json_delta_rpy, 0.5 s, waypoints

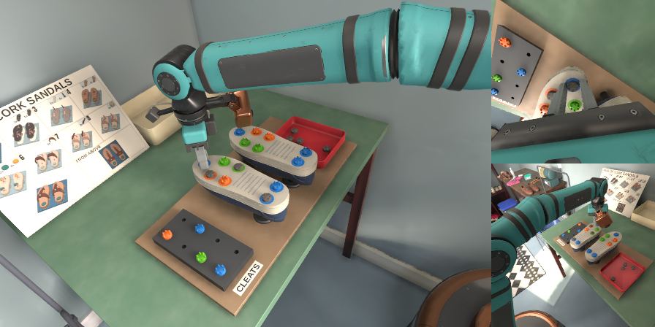R 800 338 118, 0 0 -100, 83 -55 0, 26. Camera 280 603 610, 59 -44 -67, -67 -74 -10

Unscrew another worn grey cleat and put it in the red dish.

{"arm": {"position": {"x": -0.4, "y": 0.0, "z": 0.3}, "rotation": {"roll": -0.1, "pitch": 0.2, "yaw": 14.2}, "grip": 0.00}}
